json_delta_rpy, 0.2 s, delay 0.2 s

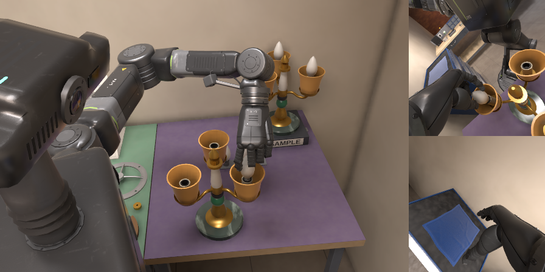R 339 -518 510, 0 0 -100, 100 0 0, 96, tips 15 -12 123, 21 106 124, 4 106 125, -13 107 122, -28 104 102. L 353 203 267, 0 0 -100, 50 87 0, 6, tips -2 -31 125, 31 -60 126, 6 -44 72, -10 -42 64, -22 -40 58. Base. Camera 91 -308 811, 24 74 -62, 93 -37 -8

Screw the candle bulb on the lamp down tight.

{"left": {"grip": 0.21, "thumb": {"thumb_x": 12.2, "thumb_y": 4.2, "thumb_z": 0.1}, "index": {"index_x": -11.4, "index_y": -3.2, "index_z": 0.0}}}
